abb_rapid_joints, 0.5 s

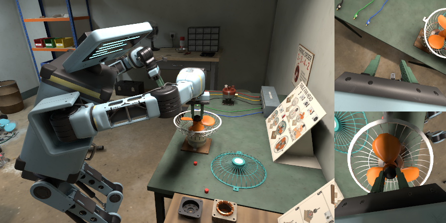R joints 127 3 -94 65 -82 90 164, 572 15 969, 1 0 -100, -98 22 -1, 31. L joints 114 70 -61 135 -94 95 55, 432 286 1042, 42 -6 -91, -15 -99 0, 55. Torso joints 390. Base. Camera 328 -951 1467, 9 90 -43, 99 -12 -4
T_ROB_R: MoveAbsJ [126.7,3.3,-93.8,65.2,-81.6,90.4,164.3], vmax, fine, tool0;
T_ROB_R: g_MoveTo 30.6;
T_ROB_L: MoveAbsJ [113.9,69.6,-61.1,134.9,-94.4,94.7,54.7], vmax, fine, tool0;
T_ROB_L: g_MoveTo 55.0;
Set_torso [390.1];
Set_base [0.0,0.0,0.0];

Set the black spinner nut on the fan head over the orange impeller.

T_ROB_R: MoveAbsJ [126.7,3.4,-93.8,65.4,-81.6,90.5,164.7], vmax, fine, tool0;
T_ROB_R: g_MoveTo 40.6;
